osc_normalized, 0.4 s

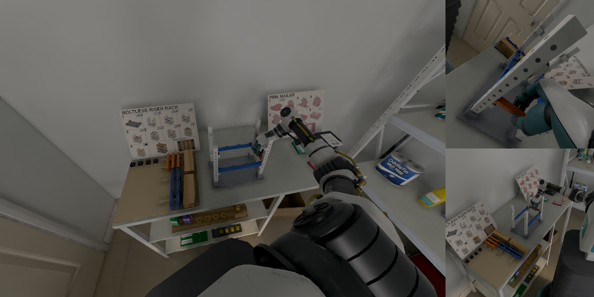R 411 -498 133, 12 11 -99, 35 93 15, 7, tips 15 36 124, 24 58 125, 6 58 125, -10 43 56, -22 41 51. Base. Camera 60 -50 712, 60 -37 -71, -53 -85 0

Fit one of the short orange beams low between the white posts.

[0.013, 0.039, -0.032, -0.271, 0.099, 0.000, 1.00, 0.000, 0.000, 0.000, 0.000, 0.000, 0.000, 0.000, 0.000, 0.000, 0.000, 0.000, 0.000, 0.000, 0.000, 0.000, 0.000, 0.000, 0.000]
